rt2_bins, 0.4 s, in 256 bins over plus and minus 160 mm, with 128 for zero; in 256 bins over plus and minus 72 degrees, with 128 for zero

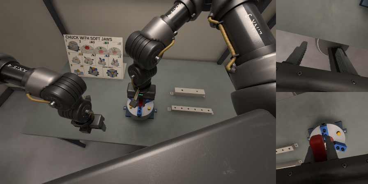R 362 -111 1036, -4 1 -100, 40 92 0, 17. L 332 121 973, 0 0 -100, -38 -92 0, 69. Base. Head -17 56. Camera 118 -21 1511, 54 -17 -82, -30 -95 0

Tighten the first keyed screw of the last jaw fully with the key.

0 128 131 118 128 128 157 255 128 128 128 128 128 128 94 128 128 128 128 128
